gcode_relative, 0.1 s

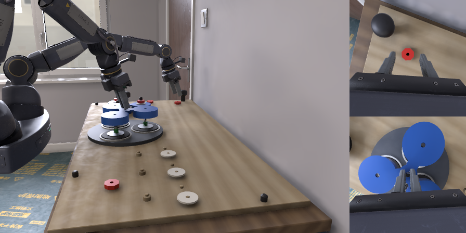R 465 -45 122, 29 19 -94, 53 -85 0, 9. L 739 376 78, 33 9 -94, 25 -97 0, 53. Base. Camera 448 -1061 358, 18 95 -27, 98 -19 0

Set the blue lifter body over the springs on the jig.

T1 G91 G1 X-0.2 Y0.4 Z-3.2 A0.0 B0.0 C0.0 S0.0
